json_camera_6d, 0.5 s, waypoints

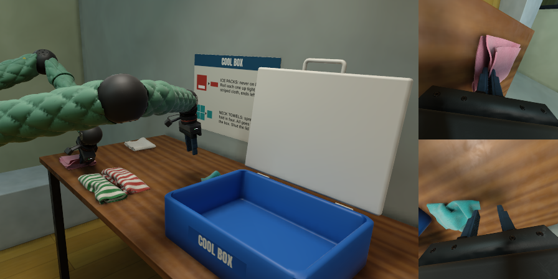R -71 43 1294, 8 94 35, -50 -26 82, 40. L -578 94 1419, -46 55 69, -44 -82 36, 4. Camera 525, 3 -96 -27
{"right": {"position": [-0.071, 0.043, 1.294], "rotation": [-0.861, 0.238, -0.449, -0.502, -0.263, 0.824], "gripper": 0.040}, "left": {"position": [-0.578, 0.094, 1.419], "rotation": [-0.767, 0.144, -0.625, -0.445, -0.822, 0.356], "gripper": 0.004}}

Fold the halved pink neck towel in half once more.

{"right": {"position": [-0.071, 0.044, 1.294], "rotation": [-0.861, 0.238, -0.450, -0.503, -0.262, 0.824], "gripper": 0.040}, "left": {"position": [-0.576, 0.094, 1.415], "rotation": [-0.767, 0.145, -0.625, -0.444, -0.823, 0.354], "gripper": 0.019}}
